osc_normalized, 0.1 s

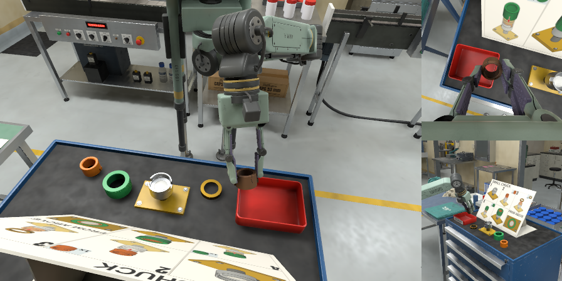R 813 20 113, 49 6 -87, 3 -100 -6, 40. Base. Camera 1113 -79 504, -70 7 -71, 8 100 2

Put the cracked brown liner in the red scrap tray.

[0.008, 0.096, -0.039, -0.013, -0.091, 0.040, 0.45, 0.000, 0.000, 0.000]
